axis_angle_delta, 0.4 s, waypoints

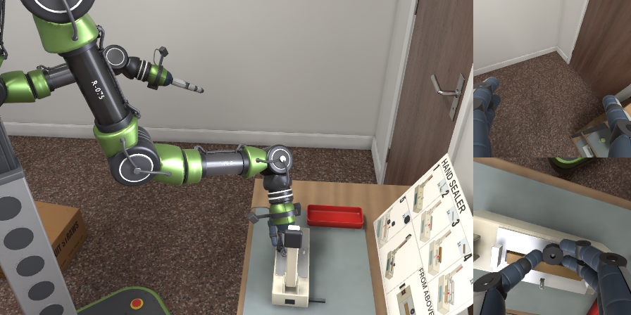R 440 -365 87, 1 0 -100, 31 95 1, 22, tips 0 -21 144, 12 18 146, -12 19 146. L 470 206 301, 78 26 -57, 31 -95 0, 126, tips 0 75 145, 12 -74 147, -12 -74 147. Base. Camera -88 -1039 1010, 41 69 -60, 84 -54 -3

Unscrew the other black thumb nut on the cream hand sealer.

right position: 0.0 0.0 0.1; rotation: -0.01 0.01 -1.00 47.4; gripper: 2.2; thumb: 0.0 0.0 0.0; index: 0.0 -0.1 0.0; middle: 0.0 -0.1 0.0
left position: 0.0 0.0 0.0; rotation: 0.19 -0.98 0.00 0.1; index: 0.0 0.0 0.0
base: 0.0 0.0 0.0
